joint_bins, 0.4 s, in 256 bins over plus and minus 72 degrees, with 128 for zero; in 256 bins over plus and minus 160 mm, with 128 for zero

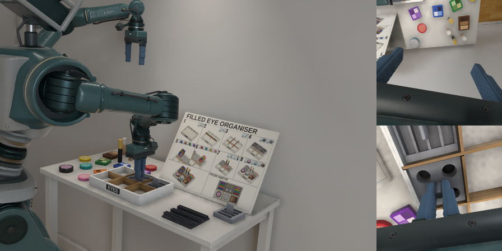R joints 80 3 -108 79 -96 71 151, 429 47 49, 0 -1 -100, -95 -30 0, 11. L joints 133 37 -117 69 -60 103 -152, 511 283 452, 0 0 -100, 0 100 0, 110. Torso joints 401. Base. Camera -296 -1292 604, 56 80 -23, 83 -56 7

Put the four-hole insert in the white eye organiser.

127 128 128 127 128 127 128 16 128 128 128 128 128 128 128 255 128 128 128 128
